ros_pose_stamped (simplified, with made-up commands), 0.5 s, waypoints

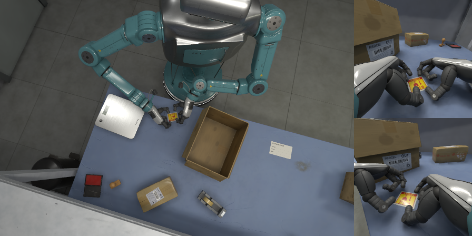R 413 -185 -2, -7 71 -70, 99 10 0, 27, tips 17 18 107, 17 76 107, 6 43 71. L 405 -162 18, 9 -70 -71, -99 -12 0, 23, tips 16 -21 106, 17 -73 108, 6 -43 74. Camera 665 -159 1128, -21 1 -98, 7 100 -1
right_pose: {position: {x: 0.4127, y: -0.1851, z: -0.0019}, orientation: {x: -0.616, y: -0.685, z: -0.262, w: 0.288}}
right_gripper: {position: 0.0266}
right_thumb: {thumb_x: 0.0173, thumb_y: 0.0181, thumb_z: 0.1067}
right_index: {index_x: 0.0167, index_y: 0.0758, index_z: 0.1072}
right_middle: {middle_x: 0.0062, middle_y: 0.0435, middle_z: 0.0707}
left_pose: {position: {x: 0.4051, y: -0.1619, z: 0.0185}, orientation: {x: 0.692, y: -0.612, z: 0.287, w: 0.253}}
left_gripper: {position: 0.0226}
left_thumb: {thumb_x: 0.0165, thumb_y: -0.0208, thumb_z: 0.1063}
left_index: {index_x: 0.0168, index_y: -0.0733, index_z: 0.1078}
left_middle: {middle_x: 0.0059, middle_y: -0.0434, middle_z: 0.0741}

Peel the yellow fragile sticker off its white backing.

right_pose: {position: {x: 0.4073, y: -0.1872, z: -0.0049}, orientation: {x: -0.612, y: -0.689, z: -0.255, w: 0.292}}
right_gripper: {position: 0.0252}
right_thumb: {thumb_x: 0.0161, thumb_y: 0.0188, thumb_z: 0.1064}
right_index: {index_x: 0.0167, index_y: 0.0742, index_z: 0.1075}
right_middle: {middle_x: 0.0061, middle_y: 0.0434, middle_z: 0.0714}
left_pose: {position: {x: 0.4057, y: -0.1624, z: 0.0171}, orientation: {x: 0.692, y: -0.612, z: 0.287, w: 0.253}}
left_thumb: {thumb_x: 0.0166, thumb_y: -0.0213, thumb_z: 0.1065}
left_index: {index_x: 0.0166, index_y: -0.0736, index_z: 0.1074}
left_middle: {middle_x: 0.0059, middle_y: -0.0429, middle_z: 0.0742}
